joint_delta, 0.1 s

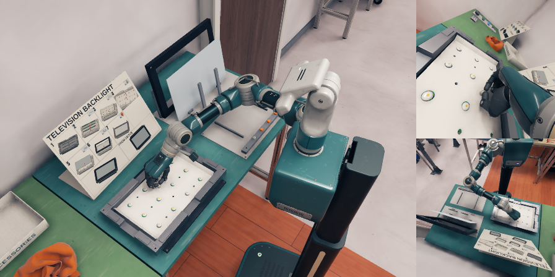R joints 68 33 -86 97 77 -37 -7, 530 74 28, 6 17 -98, 36 91 18, 0, tips 17 37 106, 19 54 108, 6 43 74, -9 40 66, -21 39 59. Torso joints 701. Base. Camera 29 692 1205, 28 -59 -76, -91 -42 -1

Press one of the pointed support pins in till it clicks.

Rt500502500i501497499m500500500r500500500l500500500 B500500500
